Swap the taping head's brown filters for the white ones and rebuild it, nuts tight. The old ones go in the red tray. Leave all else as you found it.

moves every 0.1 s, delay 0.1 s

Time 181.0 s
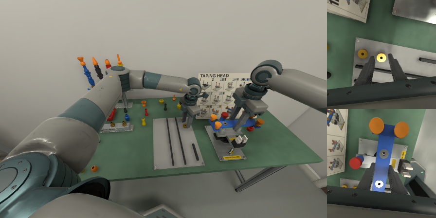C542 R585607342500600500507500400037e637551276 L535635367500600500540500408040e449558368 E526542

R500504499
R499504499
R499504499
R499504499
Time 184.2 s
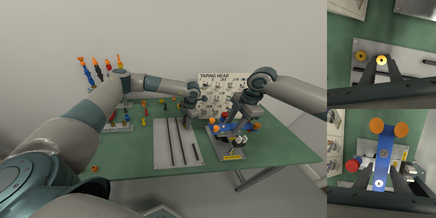C543 R585612342500600500507500400050e637554275 L534639367500600500540500408029e450561368 E526542

R500450498 L500447499500485500500
R509449499e500469498 L500436499500477500500
R520459500e504465491 L499433499500472500500
R539474502e510475484 L501432498500468501500
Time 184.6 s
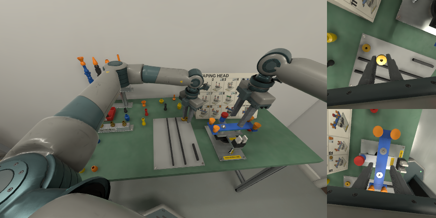C542 R587596342500600500507500400050e637546276 L534622368501600500557500418029e449553369 E526542

R554484504e514486479 L504433496500465501500
R565491504 L515440490500457501500
R569493504 L527452481500449500500
R568493504 L540468473500443500500e544473492
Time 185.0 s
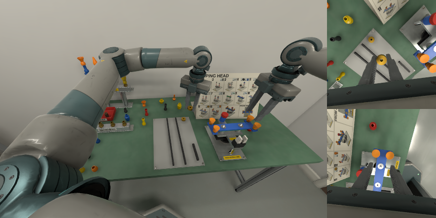C542 R605591343500600500507500400050e641539269 L537600366500600500588500452029e451539368 E526542

R567493504 L548483467500441500500
R566493504 L552494464500440500500
R567494504e503496495 L554498463500440500500
R567494505 L554499463500440499500
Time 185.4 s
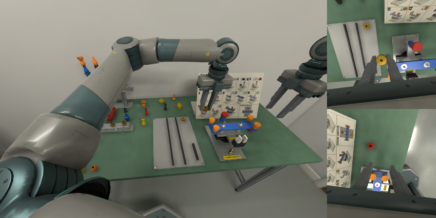C542 R629588345499600500507500400050e644539264 L554593355499600500598501521029e467531365 E526542

R568493505 L552499464500442499500
R567493505 L542507470500452499500
R565492505 L529517479500466499500
R554494504 L514524489500481499500
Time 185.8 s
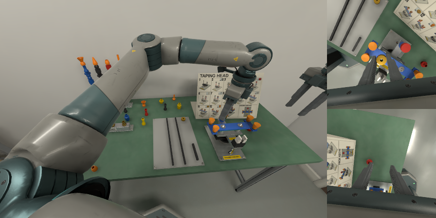C542 R653587347499600500507500400050e644538264 L571595343499600500565500576029e485527359 E526542

R540495504 L505524496
R522496502 L499517499
R509497501 L498508499
hold
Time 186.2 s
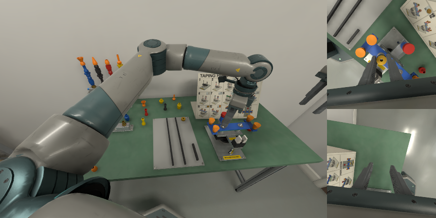C543 R666585347499600500507500400050e641536268 L573603341500600500556500583029e489531357 E526542

hold
hold
L499499500
hold
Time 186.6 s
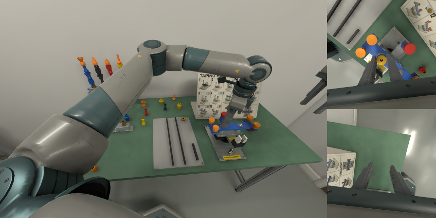C542 R667585348500600500507500400050e641536268 L573603341500600500556500583029e489532358 E526542

hold
R497498500
hold
R497498500
hold
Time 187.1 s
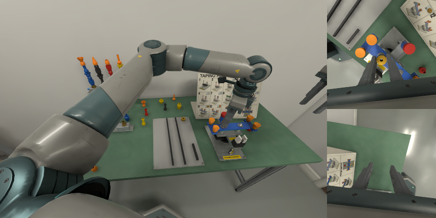C542 R667585348500600500507500400050e641536268 L573603341500600500556500583029e489532358 E526542

R497499499
hold
hold
L498500499
L498501499
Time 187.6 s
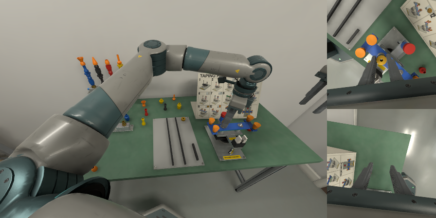C542 R666585348500600500507500400050e641536268 L573603341500600500556500583029e489532358 E526542

L498503499
L498504499
L498505500
L498505500
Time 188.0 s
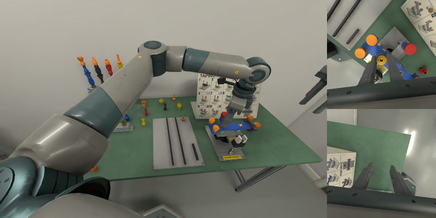C542 R666585348500600500507500400050e641536268 L573605341500600500556500583029e489532358 E526542

L498505500
L499504499
L499503499
L498499499
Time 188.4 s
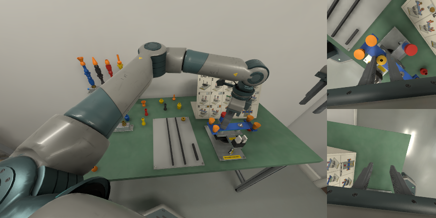C542 R666585348500600500507500400050e641536268 L573606341500600500556500583029e489534358 E526542

hold
hold
hold
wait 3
L499500499500504500500
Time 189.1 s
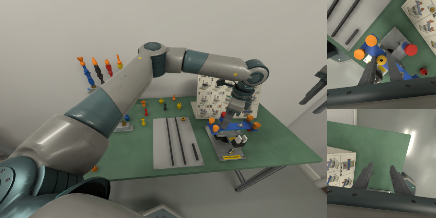C542 R666585348500600500507500400050e641536268 L573606341500600500556500583029e489533358 E526542

L499500499500523500500
L499500500500546500500
L499500500500562500500
L499500500500568500500
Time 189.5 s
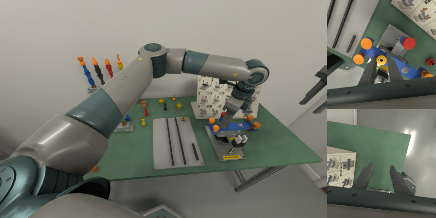C542 R666585348500600500507500400050e641536268 L573606341500600500580500560029e490534358 E526542

L499500500500570500500
L499500499500570500500
L499500499500570500500
L499500499500569500500
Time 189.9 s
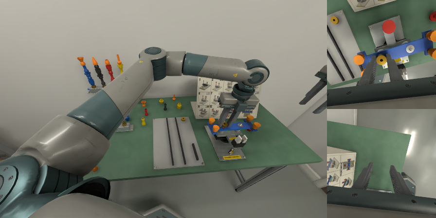C542 R666585348500600500507500400050e641536268 L573606341500600500598500480029e490537359 E526542

L499500499500570500500
L499500499500570500500
L499500499500570500500
L499500499500569500500
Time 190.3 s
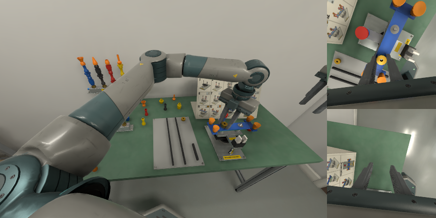C542 R666585348500600500507500400050e641536268 L573606341500600500550500414029e490540359 E526542

L499500499500569500500
L499500499500570500500
L499500499500570500500
L499500499500570500500
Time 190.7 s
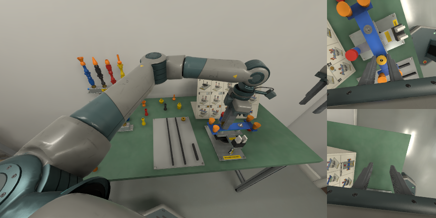C542 R667585348500600500507500400050e641536268 L573606341500600500469500405029e490542359 E526542

L499500499500570500500
L499500499500570500500
L499500499500570500500
L498500499500570500500
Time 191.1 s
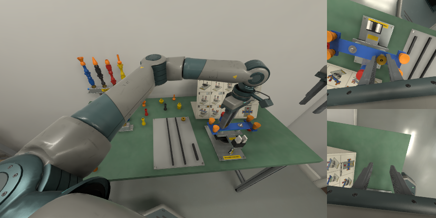C542 R667585348500600500507500400050e641536268 L573606341500600500408500460029e490543359 E526542

L498500499500570500500
L498500499500569500500
L498500499500569500500
L498500499500570500500
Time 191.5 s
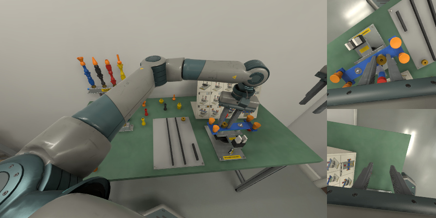C542 R666585348500600500507500400050e641536268 L573606341500600500409500542029e490545359 E526542

L498500499500570500500
L498500499500570500500
L498500499500569500500
L498500499500553500500
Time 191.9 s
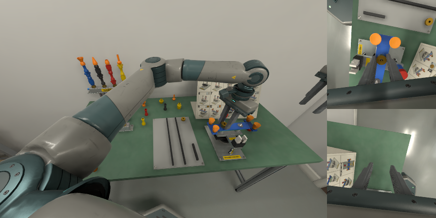C542 R666585348500600500507500400050e641536268 L573606341500600500471500596029e490546359 E526542

L498500499500530500510
L498500499500511501508
L499499500500502500500
L499499500500483500500
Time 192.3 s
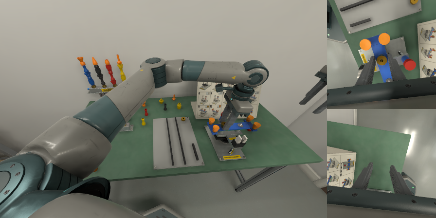C542 R666585348500600500507500400050e641536268 L573607341500600500508500600037e490546359 E526542

L499499500500460500500
L498499499500440500500
L499499499500432500500
L499498499500430500500e502496499
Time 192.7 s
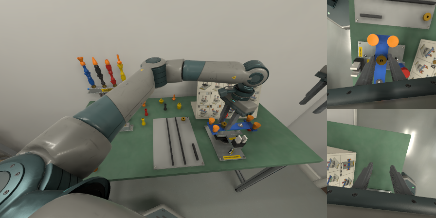C542 R666585348500600500507500400050e641536268 L573607341500600500460500592037e490546359 E526542

L499498499500430500500
L499498500500430500500
L499499500500430500500
L499499500500429500500
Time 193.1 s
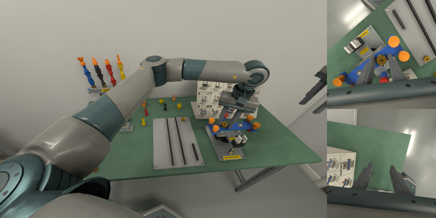C542 R666585348500600500507500400050e641536268 L573607341499600500405500531037e490545359 E526542

L498499499500429500500
L498499499500430500500
L498499499500430500500
L499499499501430500500
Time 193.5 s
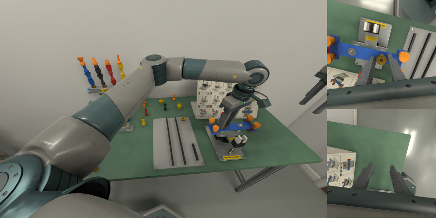C542 R666585348500600500507500400050e641536268 L573607341499600500414499449037e490544359 E526542

L499499499501429500500
L499499499501430500500
L498499500500430499500
L498499500500430499500e498493500
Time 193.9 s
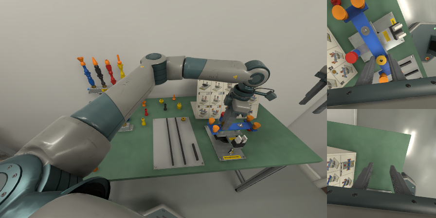C542 R666585348500600500507500400050e641536268 L573607341499600500482500402037e490542359 E526542

L498499500500430499500
L499499499500430500500
L499499499500430500500
L499499499500429500500
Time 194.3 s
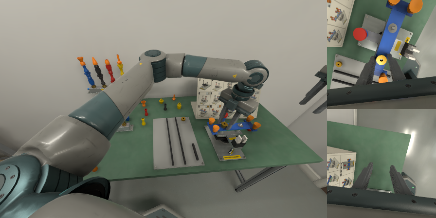C542 R666585348500600500507500400050e641536268 L573607341500600500562500422037e490540359 E526542

L498499500500429500500
L498499499500430500500
L498499499500430500500
L499499499500430500500
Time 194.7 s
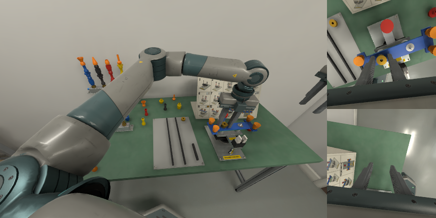C542 R666585348500600500507500400050e641536268 L573607341500600500600500495037e489538359 E526542

L499499499500430500500
L499499500500430500500
L498499500500440500487
L498499499500462500500
